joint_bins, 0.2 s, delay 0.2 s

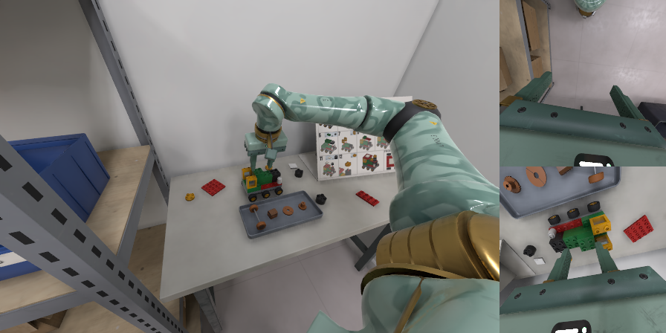R joints 128 73 -104 116 -128 108 -145, 506 -381 116, 21 -10 -97, 45 89 0, 46. L joints 75 140 -54 139 147 -99 94, 225 463 152, 0 -1 -100, -86 50 0, 110. Torso joints 182. Base. Head -42 36. Camera 205 -58 429, 60 -54 -59, -67 -74 0

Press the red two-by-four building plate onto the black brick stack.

129 147 129 134 116 148 156 107 128 128 128 128 128 128 128 255 128 128 128 128 128 128
